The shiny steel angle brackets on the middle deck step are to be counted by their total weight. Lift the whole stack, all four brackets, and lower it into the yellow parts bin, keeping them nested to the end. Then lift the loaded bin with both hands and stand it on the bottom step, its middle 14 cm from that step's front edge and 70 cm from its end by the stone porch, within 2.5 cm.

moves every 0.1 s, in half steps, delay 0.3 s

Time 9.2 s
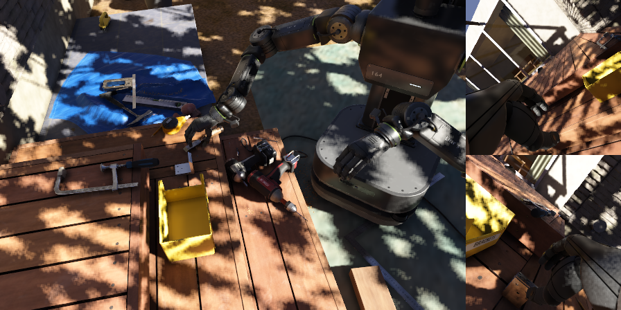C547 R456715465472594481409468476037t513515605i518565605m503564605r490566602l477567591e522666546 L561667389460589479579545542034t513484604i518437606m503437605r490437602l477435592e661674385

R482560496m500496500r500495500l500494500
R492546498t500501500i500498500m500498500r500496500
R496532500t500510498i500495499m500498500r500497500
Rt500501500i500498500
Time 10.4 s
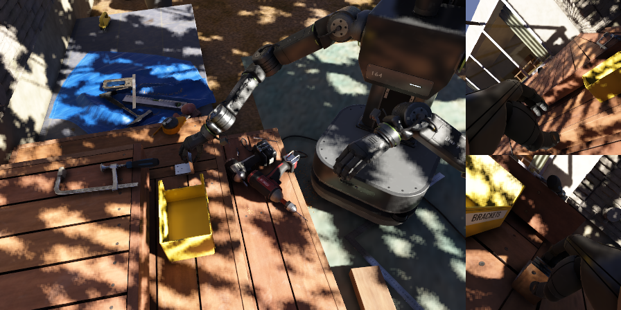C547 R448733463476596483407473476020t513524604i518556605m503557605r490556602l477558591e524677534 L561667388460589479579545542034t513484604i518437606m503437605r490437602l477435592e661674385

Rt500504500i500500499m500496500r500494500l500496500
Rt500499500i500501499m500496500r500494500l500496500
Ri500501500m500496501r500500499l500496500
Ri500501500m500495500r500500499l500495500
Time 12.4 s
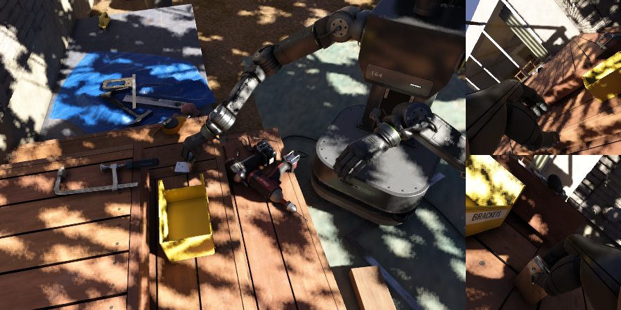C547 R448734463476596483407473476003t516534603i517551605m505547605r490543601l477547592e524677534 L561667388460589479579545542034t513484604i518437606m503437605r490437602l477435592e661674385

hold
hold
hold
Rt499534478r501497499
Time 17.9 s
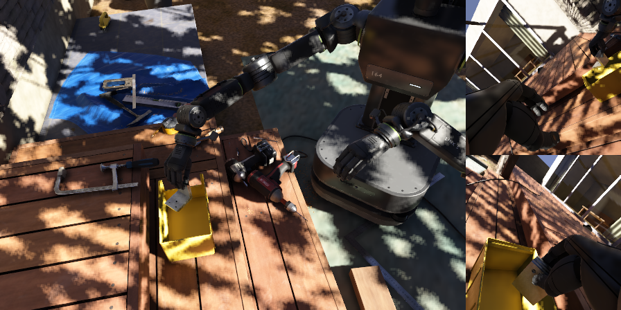C547 R453697404499596471459473413004t514533603i517550604m505548605r490546602l477547592e514662492 L561667388460589479579545542034t513484604i518437606m503437605r490437602l477435592e661674385

hold
Rr500494497
hold
hold
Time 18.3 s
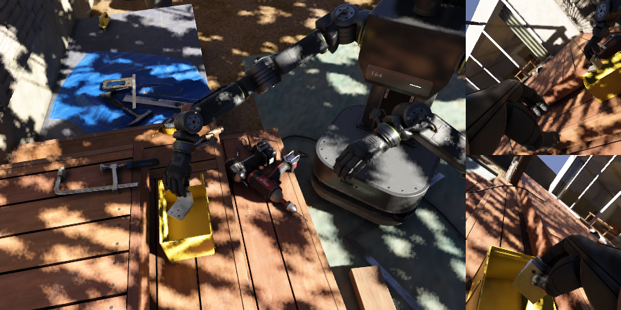C547 R454697399500596471465473410004t513532603i518550604m504548605r490546602l477547592e517657481 L561667388460589479579545542034t513484604i518437606m503437605r490437602l477435592e661674385

Rm501489495
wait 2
Rm501489494
R502498501i499477488 L502502501
R502506501e498506499 L502510501e497508498
R502520501e498520499 L502524501e497522498
R502536501e498536499 L503540499e497538498
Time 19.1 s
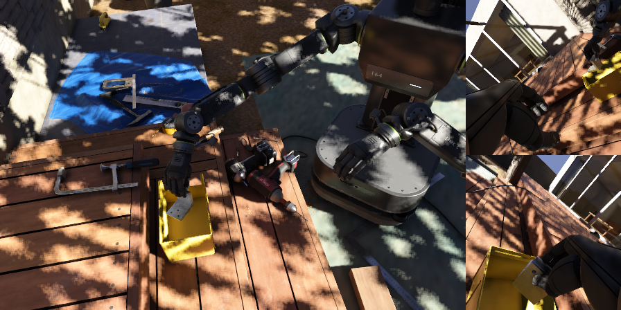C547 R454697399500596471465473410004t513532603i518550604m503548605r490546602l477547592e517657481 L561667388460589479579545542034t513484604i518437606m503437605r490437602l477435592e661674385

R502550501e500546496 L503556499e498550499
R502560501e502552492 L503564499e502558501
R502562501e502552492 L502566501e501558503
R502556501e501550494 L502560501e499554502
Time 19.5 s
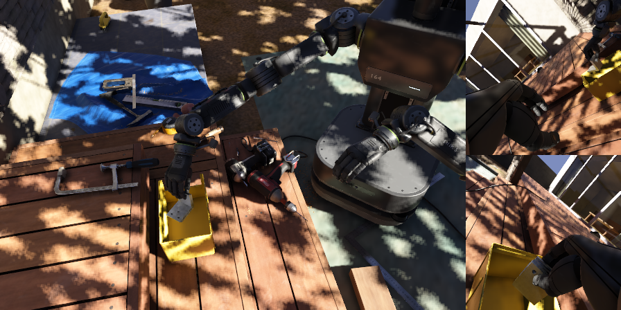C547 R454700399500596471465473410004t513532603i517550604m503548605r490546602l477547592e516660481 L561670389460589479579545542034t513484604i518437606m503437605r490437602l477435592e661677385

R502548501e499548497 L502554501e498550499
R503546499e498548499 L502552501e497548498
R502548501e498550499 L502552501e497550498
R502550501e499550497 L502554501e497552498
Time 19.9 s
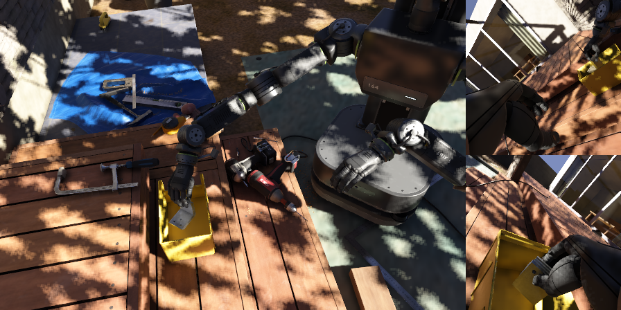C547 R454711399500596471465473410004t513532603i517550604m503548605r490546602l477547592e517669480 L561681388460589479579545542034t513484604i518437606m503437605r490437602l477435592e661687385

R502548501e498550499 L502552501e497550498
R503550499e499552497 L503554499e498552499
R502550501e500552500 L503554499e497552498
R502550501e500552500 L503554499e497552498
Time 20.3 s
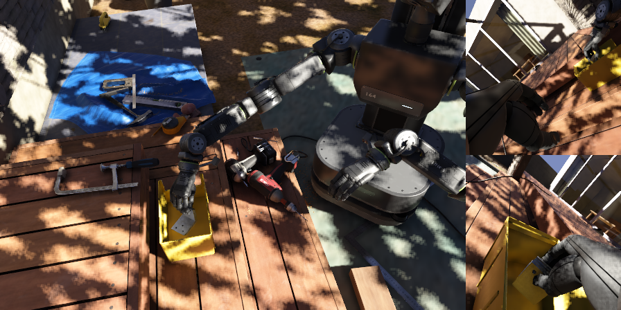C547 R454720399500596471465473410004t513532603i517550604m503548605r490546602l477547592e517678480 L561690389460589479579545542034t513484604i518437606m503437605r490437602l477435592e661696385

R502542501e498550503 L502548501e493548496
R502528501e498542503 L502534501e493538496
R502514501i500477487e498524503
hold
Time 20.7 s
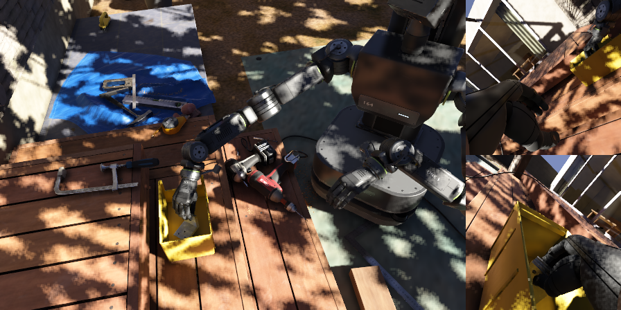C547 R454729399500596471465473410004t513532603i517550604m503548605r490546602l477547592e517687480 L561699388460589479579545542034t513484604i518437606m503437605r490437602l477435592e661705385

hold
hold
Rt501534479
hold
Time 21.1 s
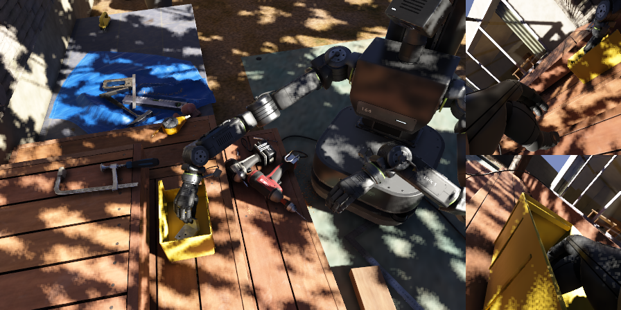C547 R454732399500596471465473410004t513532603i517550604m503548605r490546602l477547592e516693481 L561703388460589479579545542034t513484604i518437606m503437605r490437602l477435592e660710385

hold
hold
Rt501530483i500480490m501491495r501495498
Rt499514495i500491497m500496499r500498499
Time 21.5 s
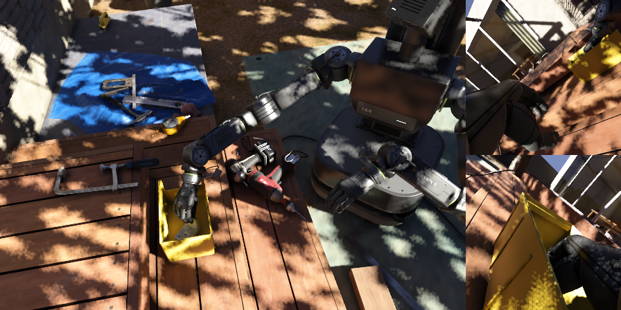C547 R454732399500596471465473410004t513532603i517550604m503548605r490546602l477547592e516693481 L561703389460589479579545542034t513484604i518437606m503437605r490437602l477435592e661710385

Rt500499500i500501500m499500500r500501500
Rt500499500m500501500r500501500l500501500
Rt500499500i500501500m500502500r500502500l500503500
Rt500498500i500501500r500502500l500503500
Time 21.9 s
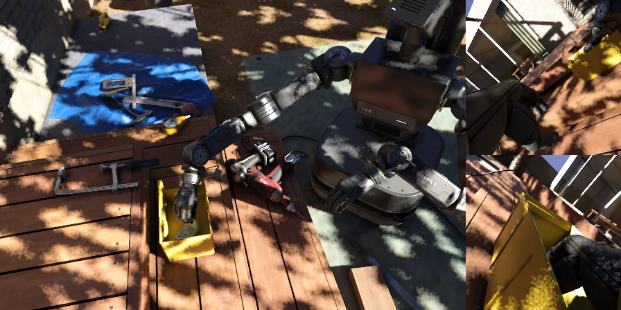C547 R454732399500596471465473410005t513532604i517551605m503548606r489547602l477547592e516693481 L561703389460589479579545542034t513484604i518437606m503437605r490437602l477435592e661710385

Rt499496500i500504500m500505500r500505500l500506500
Rt499487500i500512500m500510499r500512500l500510500
Rt500487500i501513500m500511499r500510500l500510501
Ri501508501m500508500r500509500l500510500
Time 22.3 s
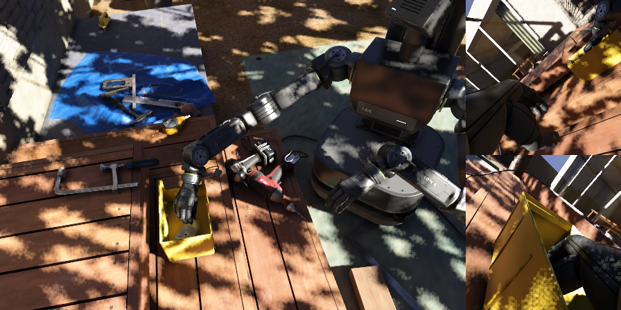C547 R454733399500596471465473411010t513529604i517553605m503551606r489549602l477550592e516693481 L561703389460589479579545542034t513484604i518437606m503437605r490437602l477435592e661710385

Rt500496500i501501500r500505500
Ri500497500
hold
hold
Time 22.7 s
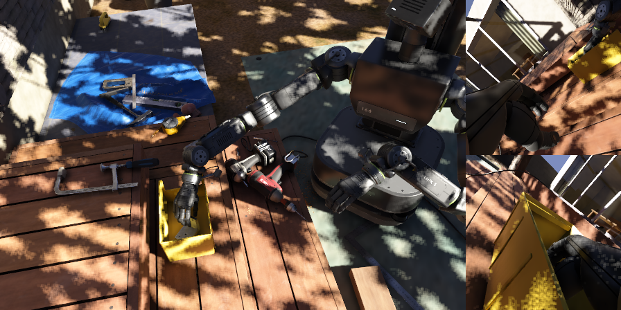C547 R454733399500596471465473411035t513516604i518566605m503562605r489561602l477562592e516693481 L561703389460589479579545542034t513484604i518437606m503437605r490437602l477435592e661710385

R502492501
R502480501
R499458502499504502500
R494438501497508501500
R489420503496518500500
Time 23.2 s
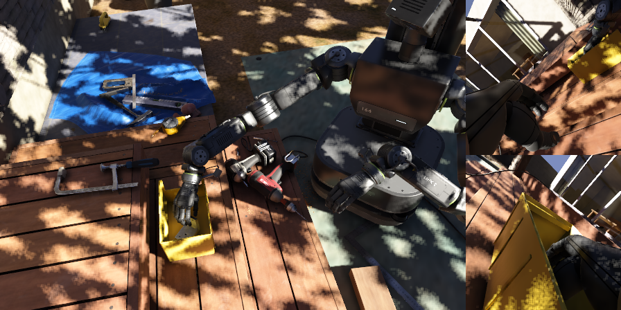C547 R454732399500596471465473411034t513516604i517562605m503563605r489563602l477564592e516693481 L561703389460589479579545542034t513484604i518437606m503437605r490437602l477435592e661710385

R481412505493526500500
R471418508492536502500
R461436509489540503500
R453460511489544503500
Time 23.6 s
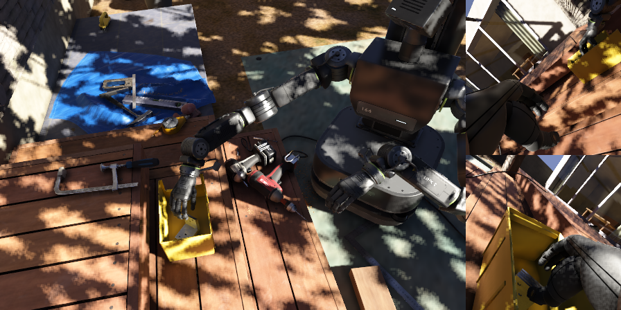C547 R453722399498595469459471413034t513516604i517562605m503563605r489563602l477564592e514692484 L561703389460589479579545542034t513484604i518437606m503437605r490437602l477435592e661710385

R449478511487544502500
R445490513489546503500
R443496512489546503500
R446498511489544503500
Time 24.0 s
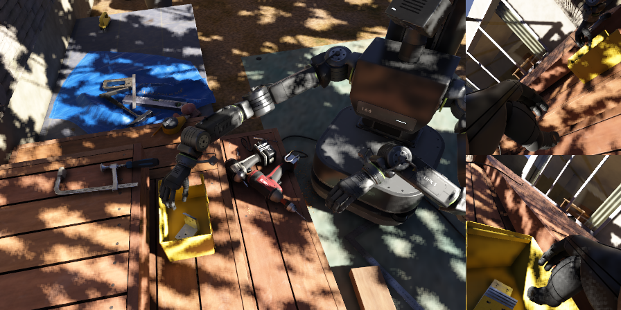C547 R444711401489593465438466429034t513516604i517562605m503563605r489563602l477564592e512689488 L561703389460589479579545542034t513484604i518437606m503437605r490437602l477435592e661710385

R452500510490540501500
R461498509492532502500
R474498505496522502500
R486500503499514502500
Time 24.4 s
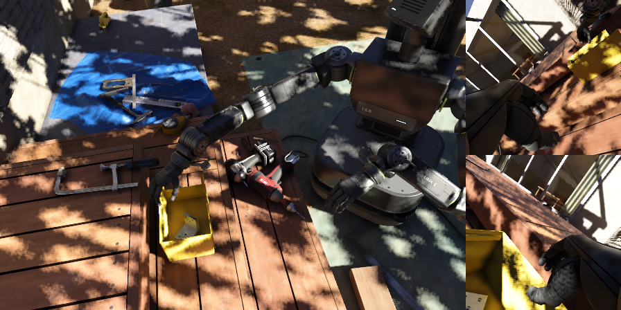C547 R436710402480591463424462447034t513516604i517562605m503563605r489563602l477564592e513688486 L561703389460589479579545542034t513484604i518437606m503437605r490437602l477435592e661710385

hold
hold
hold
R502500501
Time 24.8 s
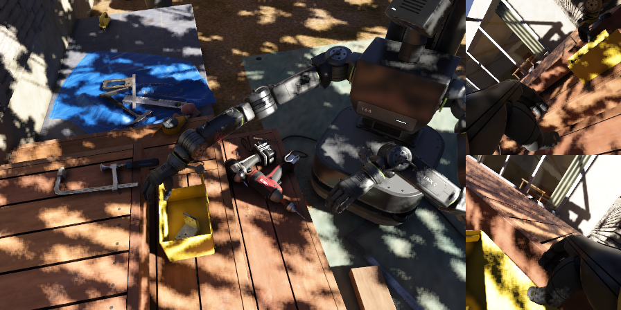C547 R431710403475590464419460458034t513516604i517562605m503563605r489563602l477564592e514686482 L561703389460589479579545542034t513484604i518437606m503437605r490437602l477435592e661710385

hold
R502504501
R502512504501500498500
R502524504502498497500
R503536507502498497500
R504546505502500497500t500505500i500496500m500495500r500495500l500495500
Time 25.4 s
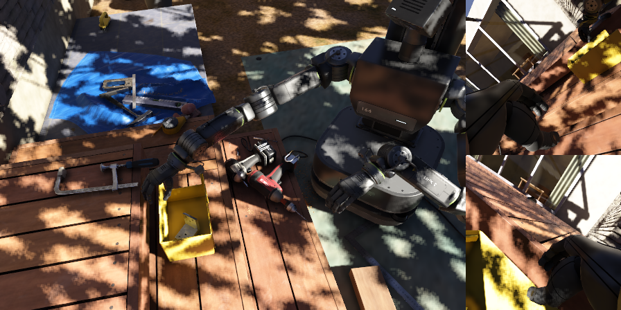C547 R431710403475590464418460458034t513516604i517562605m503563605r489563602l477564592e514686481 L561703389460589479579545542034t513484604i518437606m503437605r490437602l477435592e661710385

R502550504
R502546504501500498500i500496500m500495500r500495500l500495500
R502536501t500503500i500496500m500497500r500497500l500497500
R502522501i500499500m500499500
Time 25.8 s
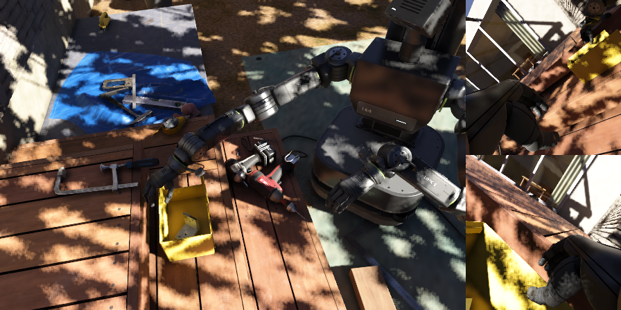C547 R431715404477591465418462457033t513517604i517561605m503562605r489562602l477563592e515687481 L561703389460589479579545542034t513484604i518437606m503437605r490437602l477435592e661710385

Rt501516496i500492498m500495498
R502504501t500501500i501500500m500499500
Rt501511497i500494499m500496499
Rt499495502i500502501m500499501r500498500l500498500
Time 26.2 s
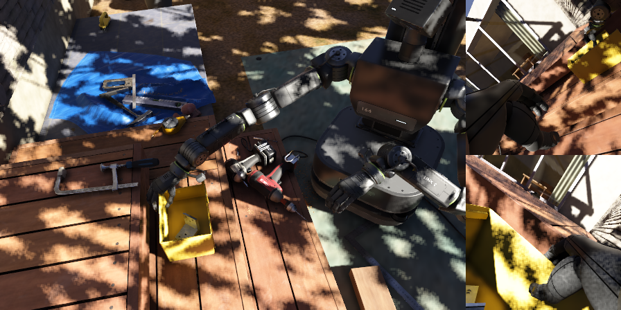C547 R431722404478591465417463457022t513522604i517557605m503556605r489557602l477558592e516689479 L561703389460589479579545542034t513484604i518437606m503437605r490437602l477435592e661710385

Rt500499502i500498501m500496501r500495500l500495500
Rt499498502i500498501m500496501r500495500l500495500
Rt500503500i500496500m500495500r500495500l500495500
Rt500505500i500495500m500494500r500495500l500495500
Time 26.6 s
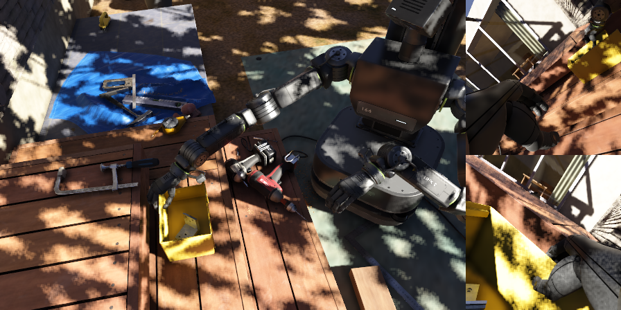C547 R431723404478591465417463457010t513530603i518552604m503553605r489556602l477557592e516689479 L561703389460589479579545542034t513484604i518437606m503437605r490437602l477435592e661710385

Rt500505500i500495500m500494500r500495500l500495500
Rt500504500i500495500m500494500r500495500l501495500
Rt500505500i500500499r500495500l501495500
Rt501511496i499492497m501497498r500493500l500494500
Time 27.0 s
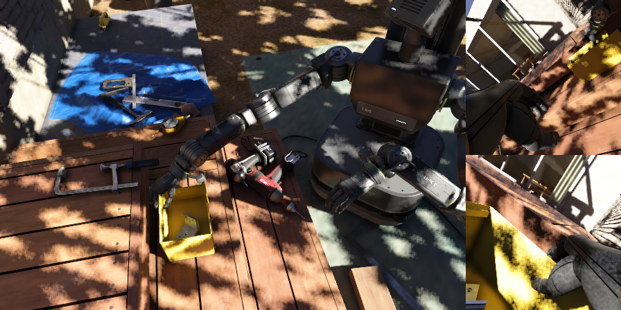C547 R431723404478591465417463457007t513530604i518550605m503548606r489550602l476551592e516689479 L561703389460589479579545542034t513484604i518437606m503437605r490437602l477435592e661710385

Rt503526487i499483493m501493496l500495500
Rt505534478i499478490m501490494
Rt503529483i498481491m501491495
Rt503531481i497478489m501490494
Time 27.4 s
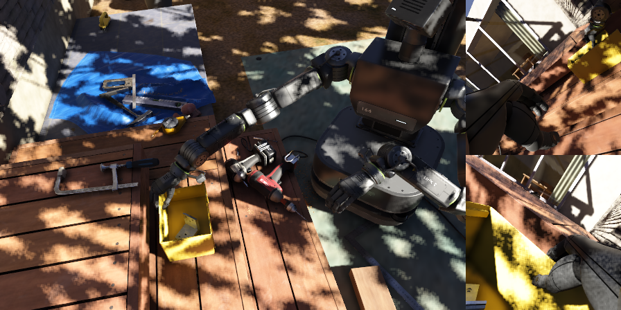C547 R431723404478591465417463457000t513533605i518549605m503543606r489543603l477544592e516689479 L561703389460589479579545542034t513484604i518437606m503437605r490437602l477435592e661710385

Rt503529482
Rt501524486i499481491m499491494 L500502500
R507496497t502526485i499480491 L491502499
R511496493t503530481i499478489m503491494 L478504501501500498500
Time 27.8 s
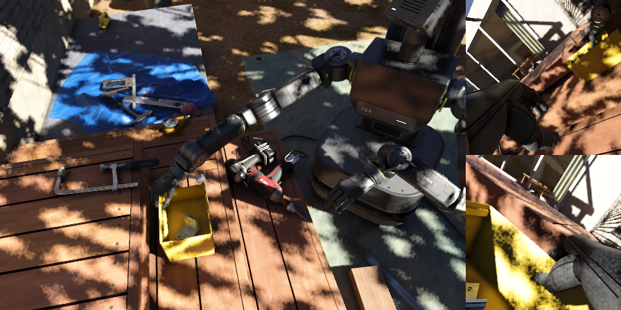C547 R431723404478591465417464457000t514536603i517548606m505543605r489540602l477541592e516689479 L561703389460589479579545542034t513484604i518437606m503437605r490437602l477435592e661710385

R520498487500496500500t504533477i498476487m503490494 L455506500503500499500
R529498480t504535475i498475486m503489493 L434508500506500499500
R537498474499494502500t504534476 L416510500507500497500
R542498470499492502500 L406510501507500497500
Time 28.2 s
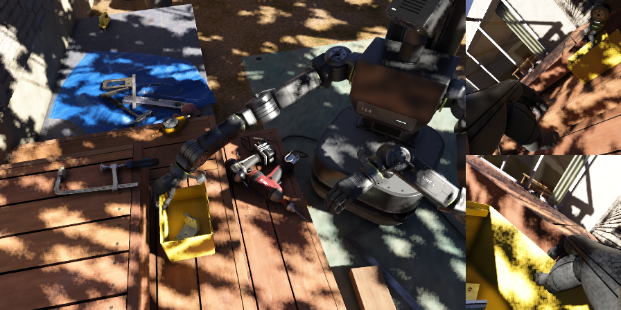C547 R431723404478591465417464457000t514536603i518548606m501542605r489540602l477541592e516689479 L559703388460589479579545542034t513484604i518437606m503437605r490437602l477435592e659710385

R543498468499492502500r501495497 L398512501507500497500
R544498466500492500500e501506503 L397512500508500498500e415466516
R544498466500492500500t502531479i499477487m501489493 L397512500508500498500e419452513
R544498466500492500500t500525486i499481491m501491495r501497498 L397510500507500500500e418452518
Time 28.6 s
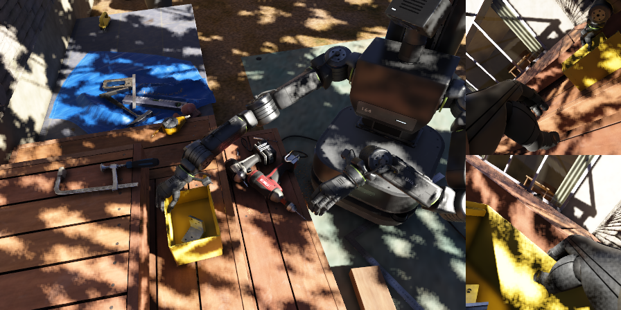C547 R437723400479591465419463455000t514537603i517547605m503543605r489540603l477541592e516692481 L547705388462591483580542544034t513484604i518437606m503437605r490437602l477435592e648709387

R546496467t500524487 L397510500507500500500
R545498469500494500500i499482492 L397510500507500500500
R542498470500494500500r501496498 L403510501508500498500e417454543
R538498472499494502500 L412510502e428444538
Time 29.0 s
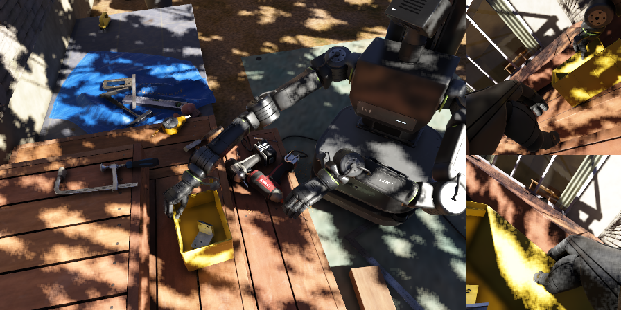C547 R444723394481591464421464451000t514536603i517547605m504543605r489539602l477541592e516694482 L529707388464592487581538545034t513484604i518437606m503437605r490437602l477435592e633703390

R531498477499494502500t501529483i497480490m500490494 L432508500504500500500e443446528
R521498485t501532479i497478488 L452504498e459458521
R512498491t503535476i497476487m501488493r502495497 L472500499502500501500e475470513
Rt501529482i498480489m503491494r502496498 L488500500e489484507
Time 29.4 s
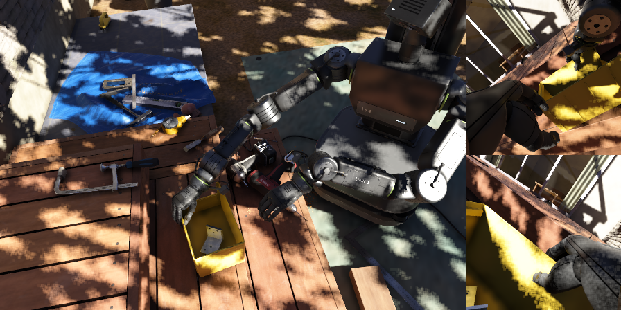C547 R451723389482591463422464448000t514535604i520547605m505543605r489539602l477541592e517695481 L512709388465593491581534547034t513484604i518437606m503437605r490437602l477435592e620695396

Rt500524487i499482492m503492495r501495498
Rr501496498
R502498501
Rr501496498
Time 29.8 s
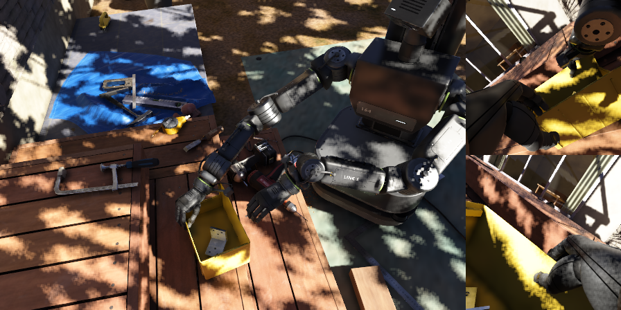C547 R453723387482591463423463447000t513536603i518547605m503543605r490540602l477541592e518696480 L506709388466594493581534547034t513484604i518437606m503437605r490437602l477435592e615690399

Rt499525486
hold
L500498500
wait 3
L494504494497500501500
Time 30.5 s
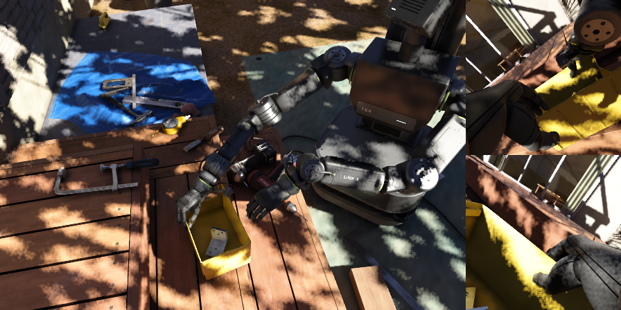C547 R453723387482591463423463447000t514535604i519546605m507543605r490539602l477541592e518696480 L506709388465594493581534547034t513484604i518437606m503437605r490437602l477435592e615690399

Ri497483492r501495497 L486508489492502502500e489486507
L471516478485502505500e480474513
L460524470481504507500e469466523
Rt500527485i497482491m498491495 L456534468481504507500e462468535
Rt501531481i496480490m498489494r501495497 L461542471484502507500t500497500i500504500m500502500r500503500l500503500e461480544
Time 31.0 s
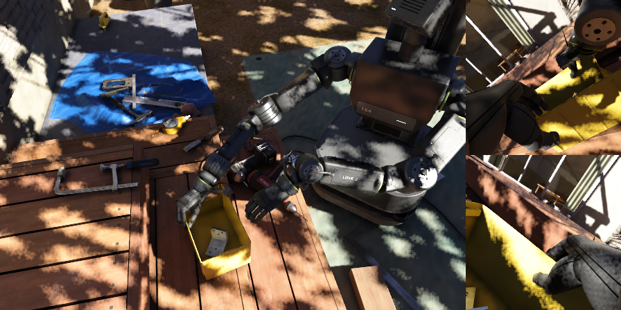C547 R453723387482591463423463447000t514535604i519546605m507543605r490539602l477541592e518696480 L505709387465593491581535547034t513484604i518437606m503437605r490437602l477435592e614689400

Rt500530482i497481490 L471548482t500495500i500506500m500504500r500505500l500505500e462488547
Rt500527485i499482491m498491495 L480550490493500503500t500495500i500506500m500504500r500505500l500505500e467496546
Rt500525487i498483492m501494497 L489542495t500496500i500504500m500504500r500504500l500504500
L495530497t500496499i500504499m500501500
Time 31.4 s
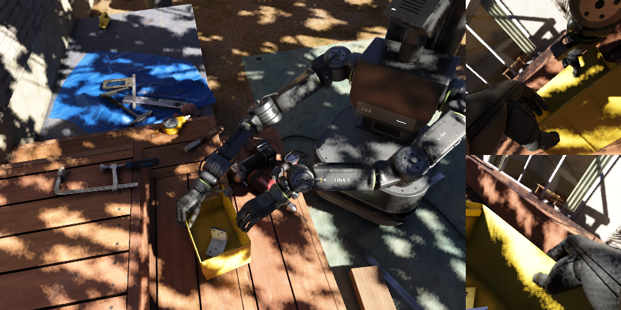C547 R453723387482591463423463447000t514535603i517546605m506542605r490539602l477541592e518696480 L497715382462591483581542541033t513484604i518438606m503438605r490438602l477436592e608684405

Lt501485496i500509497m500504499
Rt500529483i497481490m502493495 L500508500t500499500i500501500m499500500l500501500
Rt501533480i496479489m502491495r501495497 Lt501492498i500504499m500503499
Rt502535476i497477487m501490494r502494497 Lt501485495i500509498m500505499r500506500l500507500
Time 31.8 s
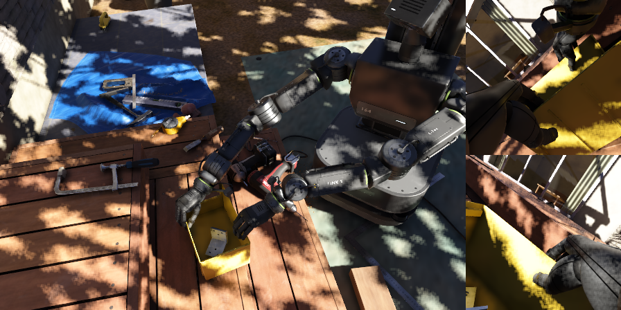C547 R453723387482591462423463447000t514535604i520546605m502542605r490539602l477541592e518696480 L494722381461590481581544540022t513478604i518444605m503442605r490443602l477441592e604685411

Rt500530483i498480490m499491495 Lt503472486i499517493m501509497r500507500
Rt499527485i499482491r501495498 Lt505469481i499517492m501510496
Rt500530482i498480489m499490494r500496497
Rt501533478i498477487r500495497 Lt506471481i500516492m500505498r500503500l501505499
